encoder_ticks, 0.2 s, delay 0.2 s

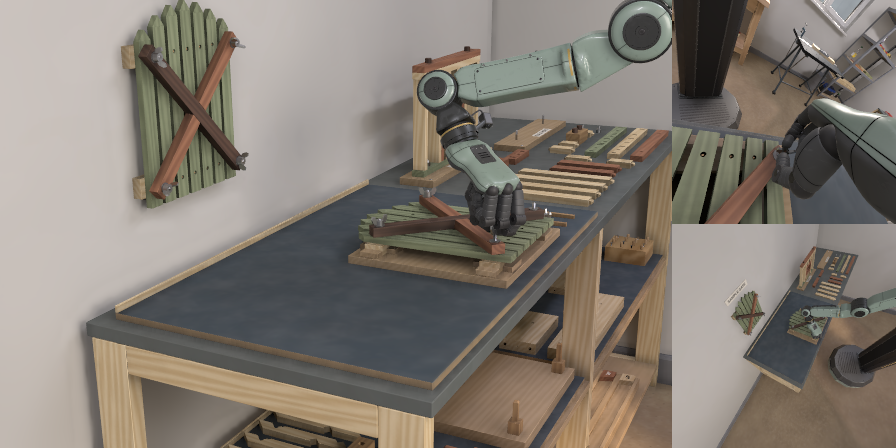R joints 11 41 36 24 -106 -139, 595 -38 88, 0 0 -100, -62 78 0, 2, tips 23 41 129, 25 70 130, 8 53 80, -14 50 72. Torso joints 837. Base. Camera 726 1496 580, 9 -95 -29, -100 -8 -2
2178,2513,2461,2319,845,464,2,23,41,129,25,70,130,8,53,80,-14,50,72,837,0,0,2048

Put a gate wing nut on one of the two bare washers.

2177,2513,2457,2319,849,463,0,23,43,128,25,67,129,8,53,80,-14,49,72,837,0,0,2048
